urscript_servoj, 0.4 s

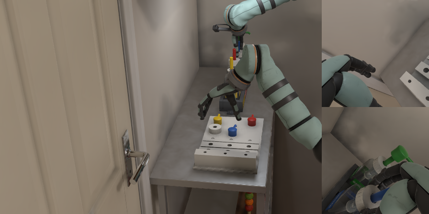R joints 87 40 -99 54 107 -104 153, 609 -321 148, 0 0 -100, 9 -100 0, 34, tips 10 16 104, 21 62 105, 5 63 105. L joints 27 27 2 115 66 -127 65, 490 292 190, 0 1 -100, -100 -9 0, 81, tips 13 10 103, 18 -89 104, 3 -89 105. Torso joints 338. Base. Camera 121 1466 828, 38 -81 -44, -92 -39 -7
servoj([1.5164, 0.6983, -1.7362, 0.9450, 1.8609, -1.8070, 2.6649]) # right
rq_move(148) # right
set_thumb([0.010, 0.016, 0.104]) # right
set_index([0.021, 0.062, 0.105]) # right
set_middle([0.005, 0.063, 0.105]) # right
servoj([0.4785, 0.4718, 0.0349, 2.0049, 1.1488, -2.2220, 1.1263]) # left
rq_move(0) # left
set_thumb([0.013, 0.010, 0.103]) # left
set_index([0.018, -0.089, 0.104]) # left
set_middle([0.003, -0.089, 0.105]) # left
set_torso([0.338])
set_base([0.000, 0.000, 0.0000])

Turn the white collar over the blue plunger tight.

servoj([1.5105, 0.6305, -1.7344, 0.8060, 1.9564, -1.8932, 2.7511]) # right
rq_move(195) # right
set_thumb([0.019, 0.043, 0.096]) # right
set_index([0.018, 0.049, 0.102]) # right
set_middle([0.004, 0.050, 0.101]) # right
servoj([0.4777, 0.4715, 0.0351, 2.0084, 1.1505, -2.2252, 1.1290]) # left
set_base([0.000, 0.000, 0.0004])
